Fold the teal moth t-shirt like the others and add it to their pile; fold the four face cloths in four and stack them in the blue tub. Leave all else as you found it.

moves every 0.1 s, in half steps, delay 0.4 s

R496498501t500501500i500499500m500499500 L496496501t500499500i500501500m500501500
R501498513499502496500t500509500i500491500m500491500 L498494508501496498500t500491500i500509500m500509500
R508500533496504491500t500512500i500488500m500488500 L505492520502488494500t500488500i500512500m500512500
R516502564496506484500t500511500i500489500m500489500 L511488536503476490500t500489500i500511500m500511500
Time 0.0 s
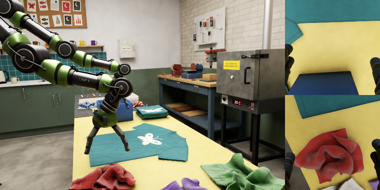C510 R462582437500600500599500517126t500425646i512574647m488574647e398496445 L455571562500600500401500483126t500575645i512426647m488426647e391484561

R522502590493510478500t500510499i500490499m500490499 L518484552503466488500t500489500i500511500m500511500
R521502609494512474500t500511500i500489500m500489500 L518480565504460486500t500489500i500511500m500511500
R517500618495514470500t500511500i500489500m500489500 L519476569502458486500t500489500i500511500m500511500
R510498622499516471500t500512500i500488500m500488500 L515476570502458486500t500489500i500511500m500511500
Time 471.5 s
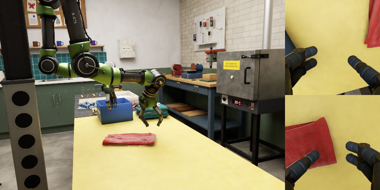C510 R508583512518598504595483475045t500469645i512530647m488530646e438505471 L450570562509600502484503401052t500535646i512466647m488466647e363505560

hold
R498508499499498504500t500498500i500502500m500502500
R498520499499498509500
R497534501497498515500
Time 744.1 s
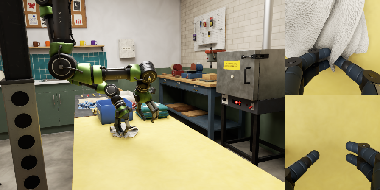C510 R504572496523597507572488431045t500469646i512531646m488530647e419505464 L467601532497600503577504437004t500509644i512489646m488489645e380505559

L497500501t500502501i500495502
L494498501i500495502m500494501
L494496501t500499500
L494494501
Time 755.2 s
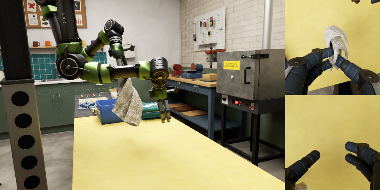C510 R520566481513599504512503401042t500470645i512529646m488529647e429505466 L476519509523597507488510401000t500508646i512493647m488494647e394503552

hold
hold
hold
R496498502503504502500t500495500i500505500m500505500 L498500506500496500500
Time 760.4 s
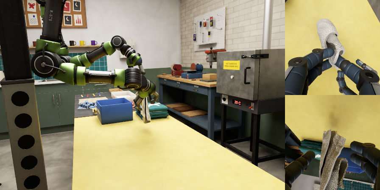C510 R501559519496575566408523468059t500461645i512538646m488538647e404502461 L492531547517598505587488453000t500508646i512494647m488493647e385505560

hold
hold
hold
hold
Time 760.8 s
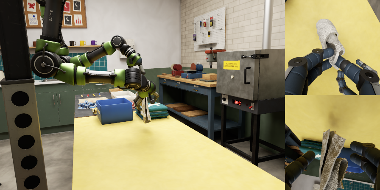C510 R501559519496575566408523468059t500461645i512538646m488538647e404502461 L492531547517598505587488453000t500508646i512494647m488493647e385505560

hold
hold
hold
hold
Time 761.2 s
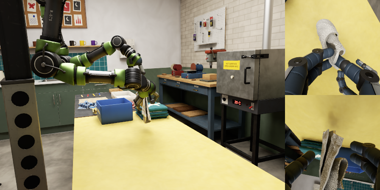C510 R501559519496575566408523468059t500461645i512538646m488538647e404502461 L492531547517598505587488453000t500508646i512494647m488493647e385505560

hold
R497504505t500504500i500496500m500496500
R493508510502502501500t500505500i500495500m500495500
R491514516503504502500t500505500m500495500
R489518519505504503500t500505500i500495500m500495500
R487522523507504505500t500505500i500495500m500495500
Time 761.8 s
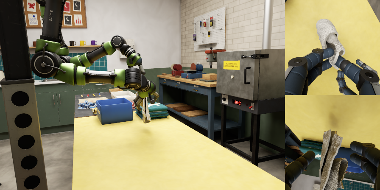C510 R501559519496575566408523468059t500461645i512538646m488538647e404502461 L492531547517598505587488453000t500508646i512494647m488493647e385505560

R487522525505504506500t500502500i500499500m500498500
R488524524505506506500t500511498i500492499m500492499
R490522525504506505500t500503499i500498500m500497499
R490522525504506505500t500510498i500492499m500492499
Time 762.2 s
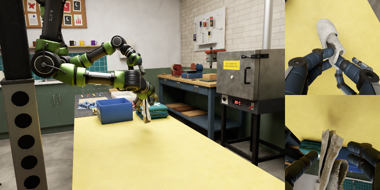C510 R500562522496573568407522471047t500468646i512532646m488531647e405502460 L492531547517598505587488453000t500508646i512494647m488493647e385505560

R489520526504504505500t500496501i500501501m500502501
R490520525504504505500m500503501
R492518522504502505500
R493514517504502505500i500502500
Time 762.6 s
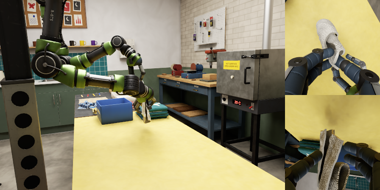C510 R499566526496571570406520474036t500474644i512528646m488526646e405502459 L492531547517598505587488453000t500508646i512494647m488493647e385505560

R496508512
R497504508502502501500t500499500
hold
hold
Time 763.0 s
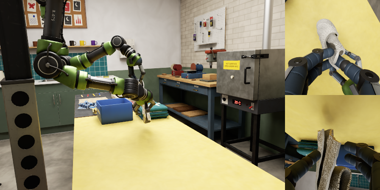C510 R497569530494569572404517476041t500471645i512528647m488528647e408503458 L492531547517598505587488453000t500508646i512494647m488493647e385505560

hold
Rt500504500i500496500m500495500
Rt500505500i500495500 L498500499
Rt500505500m500494500
